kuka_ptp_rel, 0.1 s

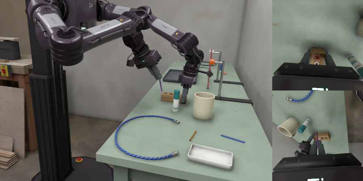R joints 60 38 -64 116 -71 -36 75, 494 -23 141, 46 36 -81, -87 36 -33, 5. L joints 87 -11 -139 28 -66 45 -45, 605 71 22, -14 0 -99, -2 -100 0, 45. Torso joints 739. Base. Camera 710 -1004 391, -29 91 -30, 95 31 2

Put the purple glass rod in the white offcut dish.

R: PTP_REL {A1 0.05, A2 2.63, A3 0.17, A4 1.13, A5 0.73, A6 0.36, A7 -4.78}
R: GRIP(4.3)
L: GRIP(34.8)
